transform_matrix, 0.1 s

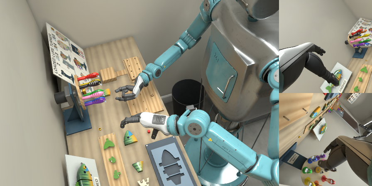R 550 -172 140, 98 -17 -6, 18 98 11, 20, tips 15 22 124, 15 71 125, 6 43 73. L 535 186 362, 45 -25 -86, -74 43 -51, 96, tips 15 12 123, 21 -106 124, 4 -106 125. Base. Camera 622 674 1182, -13 -61 -78, -95 30 -8
right matrix: -0.042 0.176 0.983 0.550 0.122 0.978 -0.170 -0.172 -0.992 0.113 -0.063 0.140; gripper: 0.020; thumb: 0.015 0.022 0.124; index: 0.015 0.071 0.125; middle: 0.006 0.043 0.073
left matrix: -0.501 -0.739 0.451 0.535 -0.866 0.435 -0.248 0.186 -0.013 -0.515 -0.857 0.362; gripper: 0.096; thumb: 0.015 0.012 0.123; index: 0.021 -0.106 0.124; middle: 0.004 -0.106 0.125
base: 0.000 0.000 0.000

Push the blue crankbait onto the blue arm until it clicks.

right matrix: -0.040 0.177 0.983 0.531 0.123 0.978 -0.171 -0.172 -0.992 0.114 -0.061 0.140; thumb: 0.015 0.021 0.124; middle: 0.006 0.043 0.074
left matrix: -0.500 -0.739 0.451 0.535 -0.866 0.435 -0.247 0.186 -0.013 -0.514 -0.857 0.362
